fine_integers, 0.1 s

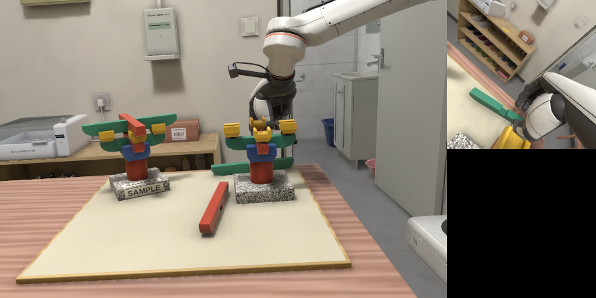R 514 -192 72, 0 0 -100, 13 -99 0, 32, tips 22 40 177, 34 93 178, 9 93 178, -14 57 94, -31 55 85. Base. Camera 611 768 324, 1 -97 -25, -100 1 -6
51418,-19157,7226,-31318,-2104,-16,3204,2159,3995,17687,3364,9345,17841,914,9313,17808,-1416,5714,9373,-3060,5540,8465,0,0,0

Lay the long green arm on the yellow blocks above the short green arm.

51445,-19240,6180,-31316,-2100,-19,3204,2157,4034,17666,3362,9345,17855,925,9279,17792,-1422,5681,9367,-3020,5570,8460,-8,-1,1
